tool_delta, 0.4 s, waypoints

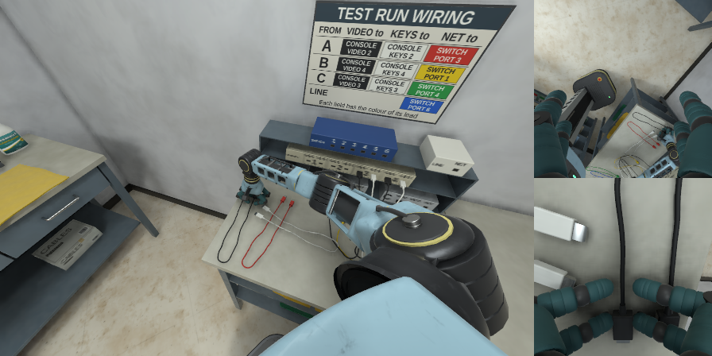R -55 654 510, -1 100 -2, -96 0 28, 15, tips 19 -15 109, 19 16 109, -19 16 108, -19 -17 109. L -494 73 99, 0 100 0, -22 0 97, 112, tips 19 66 131, 19 -66 131, -19 -66 131, -19 66 131. Base. Head -38 45. Camera 646, 0 71 71, 100 0 0

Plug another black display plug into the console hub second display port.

R500500502500501500485t500508500i500492500m500502500r500498500 L500500500 B500500500
